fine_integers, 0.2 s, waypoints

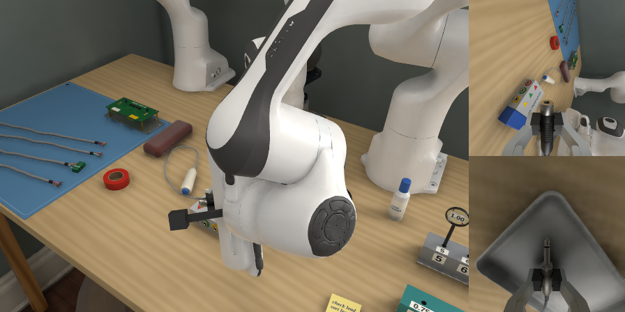R 190 111 24, -10 -4 -99, -39 92 0, 12. L 524 214 137, -15 -85 -51, -30 -46 84, 15. Camera 861 580 606, -58 -55 -60, -68 73 0
18972,11061,2429,6067,-29763,375,1196,52372,21367,13666,20710,-4058,252,1495

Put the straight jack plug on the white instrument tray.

18974,11065,1829,6081,-29782,319,2395,52340,21394,13725,20723,-4083,310,0
